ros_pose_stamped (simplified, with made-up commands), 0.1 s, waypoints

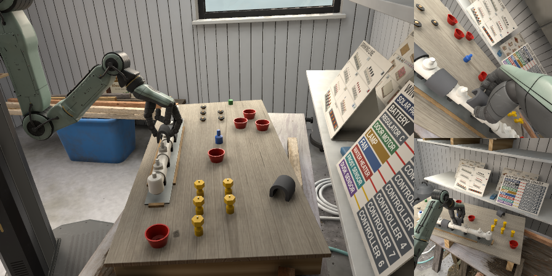R 459 -129 829, -5 -21 -98, 97 -24 0, 35, tips 19 28 148, 31 82 150, 8 82 150, -14 51 67. Base. Camera 396 -1098 1264, 19 88 -44, 97 -24 -7
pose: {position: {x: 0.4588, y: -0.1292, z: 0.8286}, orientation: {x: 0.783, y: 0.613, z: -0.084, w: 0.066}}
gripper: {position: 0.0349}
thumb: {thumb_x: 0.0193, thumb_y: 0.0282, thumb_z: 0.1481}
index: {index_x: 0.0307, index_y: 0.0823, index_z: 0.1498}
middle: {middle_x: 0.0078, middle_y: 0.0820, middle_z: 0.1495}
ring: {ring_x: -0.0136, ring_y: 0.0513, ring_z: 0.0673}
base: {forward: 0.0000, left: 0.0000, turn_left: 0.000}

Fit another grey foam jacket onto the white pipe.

pose: {position: {x: 0.4580, y: -0.1297, z: 0.8126}, orientation: {x: 0.782, y: 0.614, z: -0.086, w: 0.066}}
gripper: {position: 0.0204}
thumb: {thumb_x: 0.0205, thumb_y: 0.0381, thumb_z: 0.1461}
index: {index_x: 0.0296, index_y: 0.0767, index_z: 0.1487}
middle: {middle_x: 0.0074, middle_y: 0.0783, middle_z: 0.1476}
ring: {ring_x: -0.0135, ring_y: 0.0514, ring_z: 0.0672}
base: {forward: 0.0003, left: 0.0000, turn_left: 0.000}
